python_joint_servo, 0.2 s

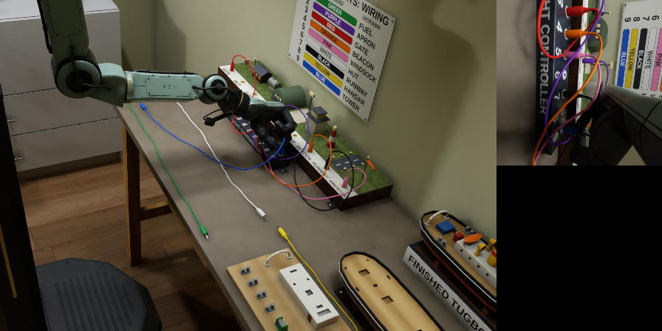R joints 4 -2 84 -38 -26 -21, 619 -127 62, 34 -72 -60, 91 42 2, 0, tips 21 43 128, 25 66 130, 8 52 87, -13 49 77. Torso joints 792. Base. Camera -91 -1141 916, 41 69 -60, 89 -44 10
arm.servo_j([0.066, -0.036, 1.463, -0.664, -0.453, -0.365])
arm.gripper.move(0.000)
arm.move_thumb(0.021, 0.043, 0.128)
arm.move_index(0.025, 0.066, 0.130)
arm.move_middle(0.008, 0.052, 0.087)
arm.move_ring(-0.013, 0.049, 0.077)
torso.move(0.792)
base.move(0.000, 0.000, 0.000)

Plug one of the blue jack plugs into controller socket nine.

arm.servo_j([0.070, -0.036, 1.439, -0.681, -0.437, -0.346])
arm.move_thumb(0.025, 0.061, 0.118)
arm.move_index(0.029, 0.048, 0.119)
arm.move_middle(0.008, 0.052, 0.083)
arm.move_ring(-0.013, 0.049, 0.075)
